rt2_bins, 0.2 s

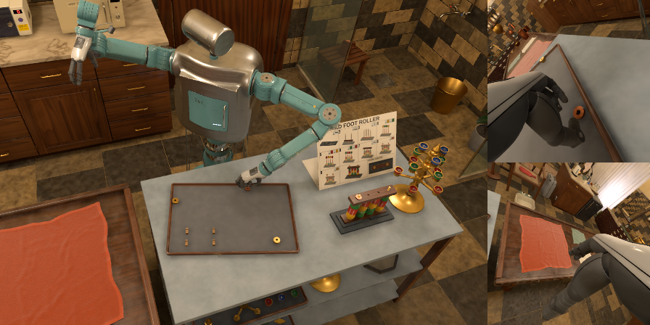R 445 -363 1315, 0 0 -100, 100 0 0, 96, tips 15 -12 123, 21 106 124, 4 106 125. L 343 288 830, 0 0 -100, -48 87 0, 21, tips 17 -22 107, 17 -72 108, 6 -44 74. Base. Camera 1449 569 2281, -64 -18 -75, -35 94 7

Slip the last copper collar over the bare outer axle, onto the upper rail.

0 128 128 128 128 128 128 0 128 128 128 128 128 128 128 128 128 128 127 117 128 128 128 199 128 128 128 128 128 128 128 128 128 128 128 128
